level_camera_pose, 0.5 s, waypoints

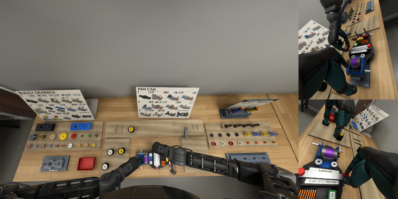R 50 814 -58, -2 100 -5, -92 0 38, 3, tips 15 33 124, 16 59 126, 7 44 68, -10 42 59. L -93 776 -136, 0 100 0, -82 0 -58, 37, tips 15 -11 124, 15 -83 125, 6 -44 74, -10 -40 66. Base. Head 0 69. Camera 888, 0 93 36, 100 0 0
R513703236498600495408500538003t500500500i500500500m500500500r500500500 L477694216500600500418500442037t500500500i500500500m500500500r500500500 B500500500 E500500

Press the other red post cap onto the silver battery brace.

R512705236497600494408500538000t501505499i500495498m500500501 E499500
